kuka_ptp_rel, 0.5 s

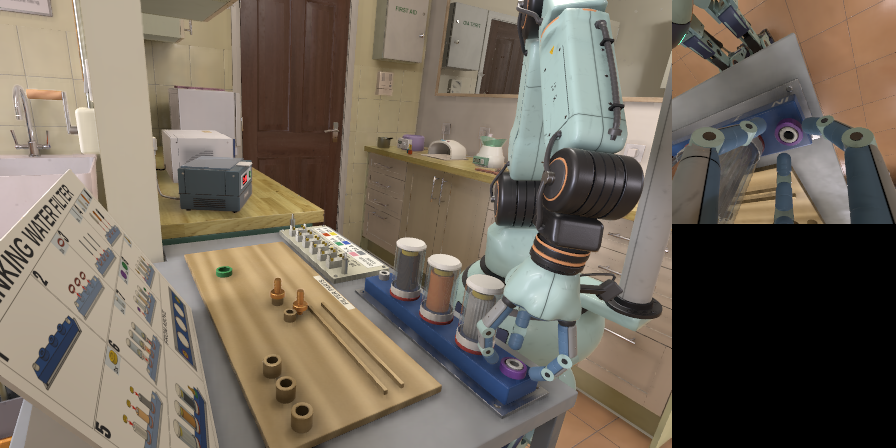R joints -43 10 123 -17 47 20, 266 225 61, 0 -13 -99, 82 57 -8, 47, tips 0 -31 147, 27 16 146, -27 16 147. Torso joints 221. Base. Camera 719 475 382, -49 -82 -31, -87 50 6

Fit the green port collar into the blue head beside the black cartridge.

PTP_REL {A1 -1.04, A2 -9.98, A3 -7.30, A4 3.50, A5 16.07, A6 -7.35}
GRIP(47.2)
SET_index({index_x 0.6, index_y 0.2, index_z 1.0})
